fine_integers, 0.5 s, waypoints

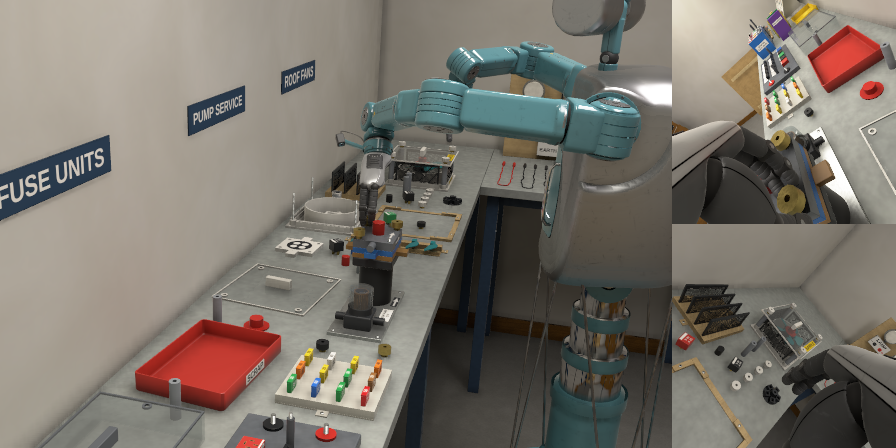R 428 -361 269, 0 0 -100, 26 -97 0, 96, tips 15 -12 123, 24 105 124, 6 106 125. L 517 160 177, 0 0 -100, 23 -97 0, 25, tips 16 -26 124, 24 -67 125, 7 -65 124. Base. Camera 166 1733 699, 25 -92 -32, -96 -27 4
42818,-36126,26929,-31126,-4147,75,9600,1507,-1200,12308,2403,10544,12433,622,10629,12534,51719,16025,17737,-31178,-3710,13,2543,1636,-2604,12415,2447,-6746,12490,673,-6548,12373,0,0,0

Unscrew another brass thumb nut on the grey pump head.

42716,-36082,26988,-31131,-4148,60,9600,1507,-1199,12308,2409,10549,12431,614,10630,12534,51508,16181,18009,-29484,10862,-43,2893,1541,-2495,12413,2446,-6807,12489,599,-6913,12473,-4,-2,2
